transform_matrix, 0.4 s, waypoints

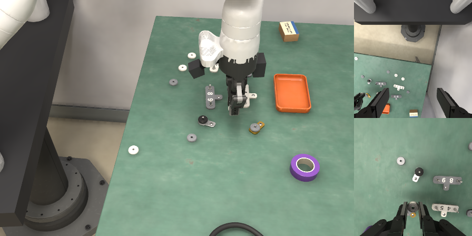R 666 -326 82, 1 0 -100, 0 100 0, 21. L 460 0 323, 0 0 -100, 0 100 0, 85. Camera 543 -953 730, 0 67 -74, 100 -3 -3
right matrix: -1.000 0.005 0.006 0.666 0.005 1.000 -0.002 -0.326 -0.006 -0.002 -1.000 0.082; gripper: 0.021
left matrix: -1.000 -0.001 0.002 0.460 -0.001 1.000 -0.001 0.000 -0.002 -0.001 -1.000 0.323; gripper: 0.085

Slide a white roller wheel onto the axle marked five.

right matrix: -1.000 0.002 0.004 0.702 0.002 1.000 0.000 -0.265 -0.004 0.000 -1.000 0.075; gripper: 0.012
left matrix: -1.000 -0.001 0.001 0.460 -0.001 1.000 -0.001 0.000 -0.001 -0.001 -1.000 0.323
